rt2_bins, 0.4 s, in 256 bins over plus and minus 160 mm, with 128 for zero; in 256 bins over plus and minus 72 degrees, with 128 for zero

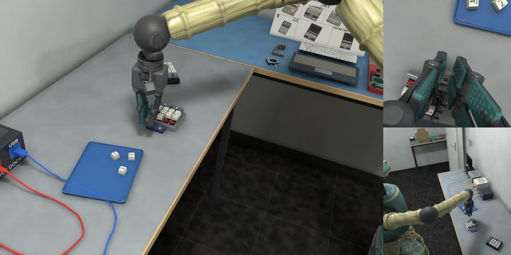R 798 -107 76, 0 1 -100, 96 29 0, 13. Camera 339 600 670, 34 -73 -60, -87 -48 10

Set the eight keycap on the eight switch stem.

0 144 78 121 128 128 114 233
